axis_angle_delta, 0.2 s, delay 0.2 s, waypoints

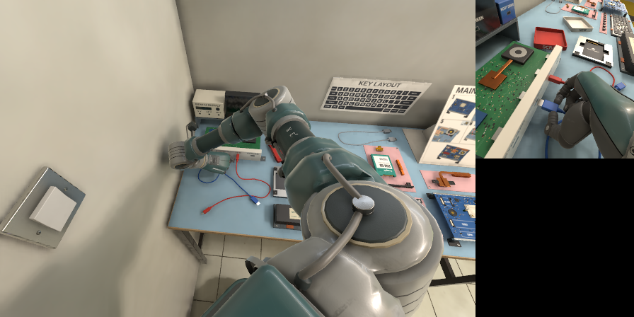R 496 -322 25, 31 -32 -89, -73 -69 0, 4, tips 18 33 106, 18 60 108, 7 44 67, -10 41 59, -22 40 53. Base. Head -42 55. Camera 107 -53 720, 42 -38 -82, -67 -74 0

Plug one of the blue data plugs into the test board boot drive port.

position: 0.5 -0.3 0.0; gripper: 0.1; thumb: 0.0 0.2 -0.1; index: 0.1 -0.3 -0.2; middle: 0.0 0.0 -0.1; ring: 0.0 -0.1 0.1; little: 0.1 -0.1 0.0
base: 0.0 0.0 0.0
head: 0.5 0.1
